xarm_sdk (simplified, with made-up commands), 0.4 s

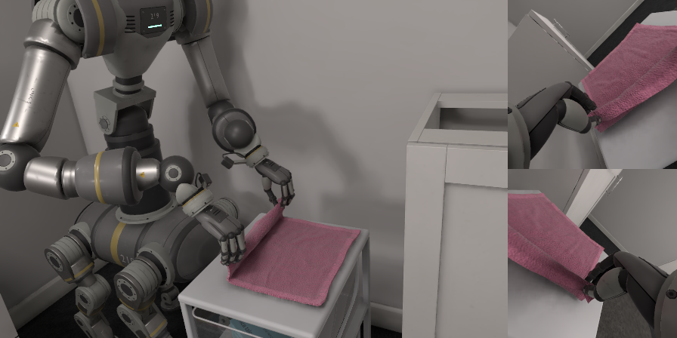R 543 -231 681, 0 0 -100, 100 4 0, 3, tips 13 32 104, 18 47 106, 4 47 105, -11 41 102, -23 43 92. L 524 0 680, 1 0 -100, -100 -5 -1, 1, tips 13 -34 103, 17 -48 105, 3 -47 104, -10 -43 102, -23 -45 92. Camera 1005 -783 1152, -53 76 -37, 84 53 -12
right.set_servo_cartesian([542.9, -230.6, 680.9, 179.9, 0.2, 92.5])
right.set_gripper_position(29)
right.move_thumb(12.8, 31.8, 104.5)
right.move_index(18.0, 46.9, 105.7)
right.move_middle(3.9, 47.3, 105.1)
right.move_ring(-10.5, 41.2, 102.5)
right.move_little(-23.3, 42.9, 92.1)
left.set_servo_cartesian([523.8, 0.3, 680.2, -179.7, 0.2, -87.4])
left.set_gripper_position(15)
left.move_thumb(13.1, -33.7, 103.2)
left.move_index(17.3, -48.1, 105.0)
left.move_middle(3.4, -47.5, 104.2)
left.move_ring(-10.4, -43.3, 102.3)
left.move_little(-22.7, -45.2, 92.0)

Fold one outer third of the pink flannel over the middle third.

right.set_servo_cartesian([588.8, -228.6, 652.2, 179.9, 0.2, 92.5])
right.set_gripper_position(7)
right.move_thumb(12.8, 33.0, 104.1)
right.move_index(17.9, 45.7, 105.3)
right.move_middle(3.9, 46.0, 104.1)
right.move_ring(-10.5, 41.1, 102.5)
right.move_little(-23.2, 42.9, 92.1)
left.set_servo_cartesian([568.4, 1.8, 651.8, -179.7, 0.1, -87.4])
left.set_gripper_position(0)
left.move_thumb(13.3, -40.6, 100.9)
left.move_index(17.0, -42.1, 103.0)
left.move_middle(3.5, -45.7, 103.4)
left.move_ring(-10.4, -43.6, 102.3)
left.move_little(-22.6, -45.2, 92.0)
